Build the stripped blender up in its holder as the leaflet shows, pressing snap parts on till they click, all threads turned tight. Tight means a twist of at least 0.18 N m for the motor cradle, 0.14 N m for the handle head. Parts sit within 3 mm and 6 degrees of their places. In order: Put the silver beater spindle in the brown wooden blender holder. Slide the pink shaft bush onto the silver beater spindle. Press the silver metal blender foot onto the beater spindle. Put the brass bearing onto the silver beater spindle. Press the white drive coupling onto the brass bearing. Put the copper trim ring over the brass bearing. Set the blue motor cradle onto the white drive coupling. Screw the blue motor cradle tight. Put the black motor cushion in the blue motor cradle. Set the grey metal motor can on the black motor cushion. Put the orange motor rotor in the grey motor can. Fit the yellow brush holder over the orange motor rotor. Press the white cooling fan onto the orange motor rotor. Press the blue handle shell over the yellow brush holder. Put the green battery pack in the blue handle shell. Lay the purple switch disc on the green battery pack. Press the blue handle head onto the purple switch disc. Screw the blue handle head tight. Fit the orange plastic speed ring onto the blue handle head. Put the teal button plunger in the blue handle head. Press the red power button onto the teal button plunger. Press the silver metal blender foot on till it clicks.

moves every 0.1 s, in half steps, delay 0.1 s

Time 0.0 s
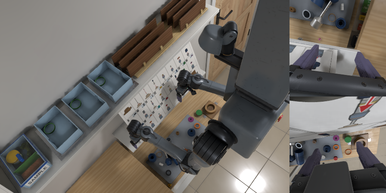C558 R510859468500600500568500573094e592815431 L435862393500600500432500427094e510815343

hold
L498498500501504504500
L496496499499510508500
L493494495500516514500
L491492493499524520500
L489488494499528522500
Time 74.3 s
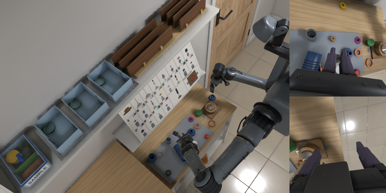C558 R570897504500600500568500573094e651853466 L502889411487576563583474549015e523785312

L568470554530520514500
L570468553529518512500
L572468552529518512500
L570468553529520512500e507534506
L570468553530520514500e506538508
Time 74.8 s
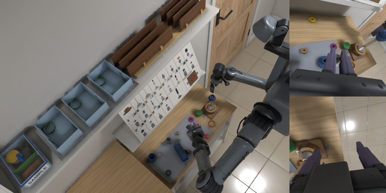C558 R570897504500600500568500573094e651853466 L521880426492555583593475526015e525790311

L570468553530520514500
L574468552529518512500
L573468550529518512500
L571470550527520513500
L571468550527520513500
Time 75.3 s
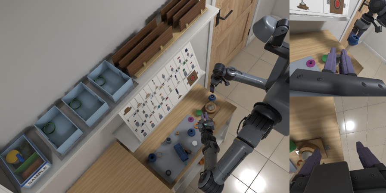C558 R570897504500600500568500573094e651853466 L541871440503530596599483502015e528802314

L573466550529520512500
L572468548529520512500
L571470546527518513500
L557474539522514510500
L539482527516512506500
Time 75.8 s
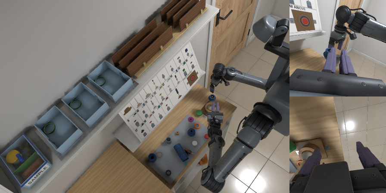C558 R570897504500600500568500573094e651853466 L560862453518505598598497482015e532817321

L521492513508506503500
L508498503503502501500
hold
hold
L492500512
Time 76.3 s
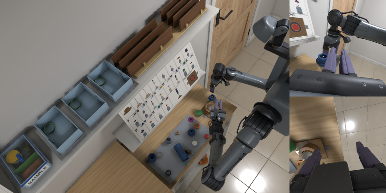C558 R570897504500600500568500573094e651853466 L565861456522500597597500478015e533821324

L487500525
L482502540
L478506550
L476504556
L477504553
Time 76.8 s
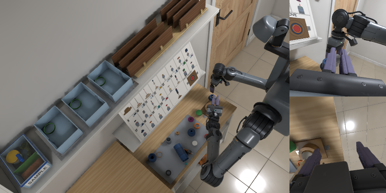C558 R570897504500600500568500573094e651853466 L560862466522500597597500478015e533825329

L483514537
L492524518
L498524505
L500518500
L499514498
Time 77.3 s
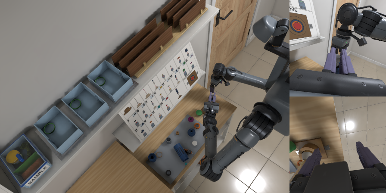C558 R570897504500600500568500573094e651853466 L557866473522500597597500478015e533830337

L500512500
hold
L499506498
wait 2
L500512496
L500520494
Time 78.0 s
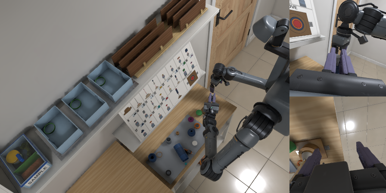C558 R570897504500600500568500573094e651853466 L557868473522500597597500478015e534831337

L501528491
L502532490
L501526491
hold
hold
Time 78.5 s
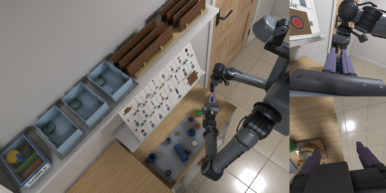C558 R570897504500600500568500573094e651853466 L557869472522497597597501478015e535832338

hold
L500516496
L502508499491500499516
L500506500
hold
hold
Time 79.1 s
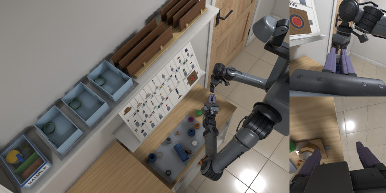C558 R570897504500600500568500573094e651853466 L557869473522499597597500478015e535832338

hold
hold
L500498500
L501486497
L500480489498500501540
